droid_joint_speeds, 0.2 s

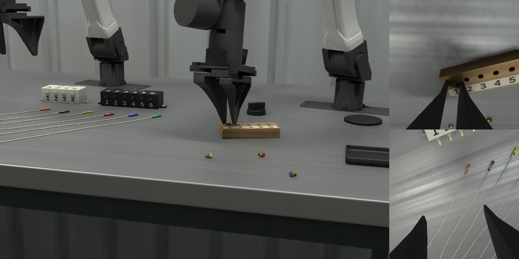R joints 0 23 75 80 89 -2, 398 -297 127, 3 2 -100, -5 100 2, 75. L joints 25 20 101 50 96 25, 379 152 31, 19 3 -98, -1 100 2, 16. Camera 1265 497 261, -88 -41 -26, -42 91 1

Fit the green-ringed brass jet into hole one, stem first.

[0.00, 0.00, 0.00, 0.00, 0.00, 0.00, 0.00, 0.00, 0.01, -0.05, 0.05, 0.00, -0.01, 0.78]
